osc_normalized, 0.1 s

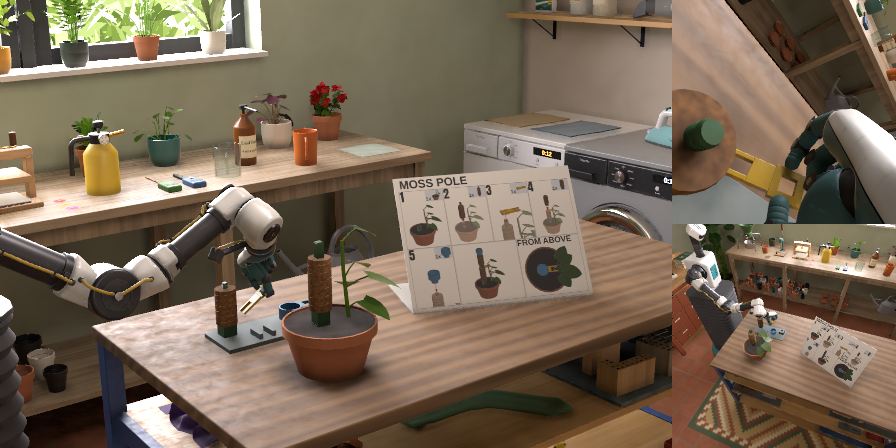R 637 -230 926, 32 -6 -95, 22 98 1, 14, tips 18 27 106, 18 68 108, 6 45 63, -10 42 56, -22 41 51. Base. Camera -529 -1811 1636, 63 73 -28, 75 -66 -2

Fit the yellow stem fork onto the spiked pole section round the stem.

[0.009, -0.110, 0.056, 0.020, -0.012, -0.117, 1.00, 0.000, 0.000, 0.000, 0.000, 0.000, 0.000, 0.000, 0.000, 0.000, 0.000, 0.000, 0.000, 0.000, 0.000, 0.000, 0.000, 0.000, 0.000]
